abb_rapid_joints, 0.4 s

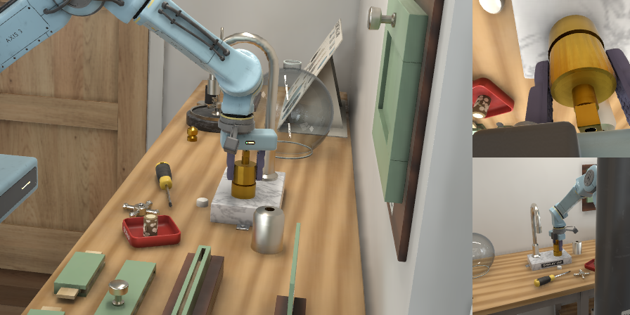R joints 12 46 23 83 -38 64 -106, 652 12 925, 0 0 -100, 97 24 0, 44. Torso joints 509. Base. Camera 791 -1356 1415, -9 94 -32, 99 12 6
MoveAbsJ [12.3,46.5,23.0,82.8,-37.8,64.4,-105.6], vmax, fine, tool0;
g_MoveTo 44.0;
Set_torso [509.1];
Set_base [0.0,0.0,0.0];

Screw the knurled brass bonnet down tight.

MoveAbsJ [3.9,45.5,11.5,81.8,-27.2,62.9,-60.5], vmax, fine, tool0;
g_MoveTo 36.1;
Set_base [-0.1,0.0,0.0];
